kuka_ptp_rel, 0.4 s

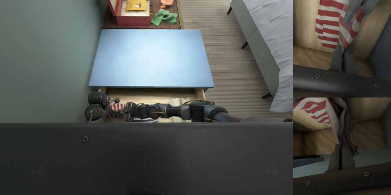R joints 31 3 -97 67 -2 -9 30, 356 182 760, 18 81 -56, -98 15 -10, 4. L joints -9 1 -3 104 3 -94 90, 360 251 772, 3 0 -100, -100 1 -3, 5. Torso joints 875. Base. Head 0 66. Camera 109 0 1548, 41 0 -91, 0 -100 0

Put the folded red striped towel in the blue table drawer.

R: PTP_REL {A1 -3.67, A2 -1.80, A3 -1.03, A4 -5.85, A5 2.87, A6 3.56, A7 -2.59}
R: GRIP(3.7)
L: PTP_REL {A1 -2.53, A2 -0.40, A3 0.37, A4 -3.25, A5 0.19, A6 4.57, A7 -0.70}
L: GRIP(6.9)
